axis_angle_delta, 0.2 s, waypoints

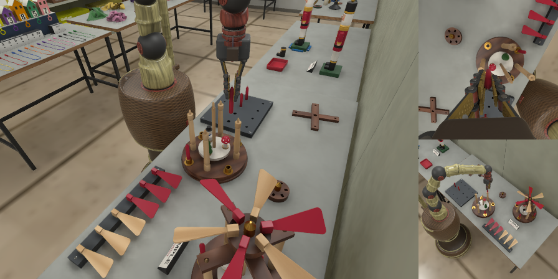R 535 -219 318, 0 1 -100, -93 -38 0, 12. Base. Camera 814 -846 726, -38 65 -66, 87 48 -3

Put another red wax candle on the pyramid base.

position: 1.6 -4.2 -0.6; rotation: -0.63 -0.14 0.77 0.7; gripper: 0.0
base: 0.0 0.0 0.0
